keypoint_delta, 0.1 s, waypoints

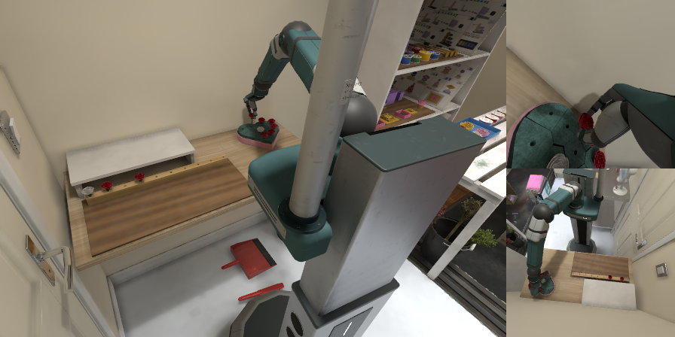R 31 620 1225, 14 99 7, -44 0 90, 17, tips 15 24 124, 15 69 125, 7 44 69. Base. Camera 734, 3 61 79, 100 -6 0

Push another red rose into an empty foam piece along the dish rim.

R500515500498500504502500496t500502500i500498500m500500500
